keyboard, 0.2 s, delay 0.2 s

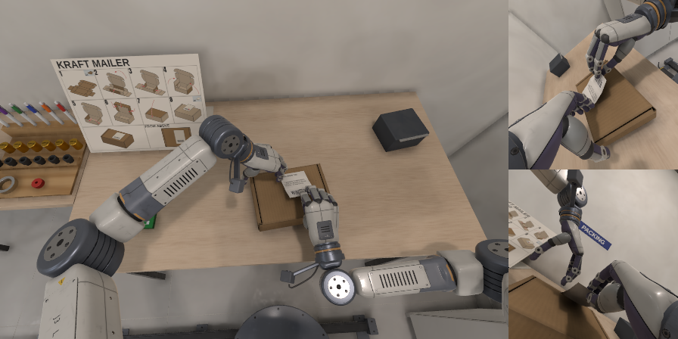R 121 603 242, -12 54 83, -8 -84 54, 0, tips 16 42 124, 21 53 126, 4 54 125, -13 49 121, -27 50 109. L 11 614 295, -10 99 0, -98 -10 -17, 81, tips 15 1 124, 21 -95 125, 4 -95 125, -12 -95 121, -27 -94 107. Base. Camera 728, -1 88 47, 100 2 0

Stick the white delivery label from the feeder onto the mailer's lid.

R> f9 s2 k1 L> d17 f10 w3 x1
